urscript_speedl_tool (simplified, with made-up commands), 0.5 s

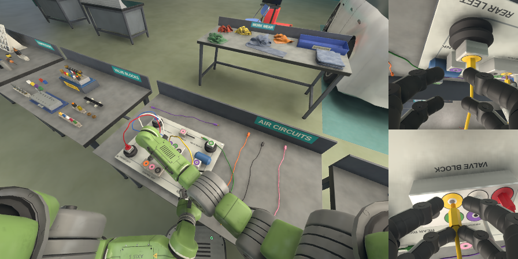R -146 692 415, 15 93 35, -84 -7 53, 19, tips 19 -17 147, 18 18 147, -18 12 147, -18 -5 144. L -5 665 182, 12 61 79, -99 -1 16, 19, tips 18 18 147, 18 -18 147, -18 -18 146, -18 18 146. Base. Camera 803, 0 78 63, 100 0 0

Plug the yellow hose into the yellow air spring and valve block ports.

right: speedl(in_tool([0.009, -0.001, 0.021, 0.00, 0.00, 0.00]), a=5)
right: rq_move(217)
right: set_thumb([0.000, 0.000, 0.000])
right: set_index([0.000, 0.000, 0.000])
right: set_middle([0.000, 0.000, 0.000])
right: set_ring([0.000, -0.011, 0.007])
left: speedl(in_tool([0.000, 0.000, 0.000, 0.00, 0.00, 0.00]), a=5)
left: rq_move(217)
left: set_thumb([0.000, 0.000, 0.000])
left: set_index([0.000, 0.000, 0.000])
left: set_middle([0.000, 0.000, 0.000])
left: set_ring([0.000, 0.000, 0.000])
set_base([0.000, 0.000, 0.000])
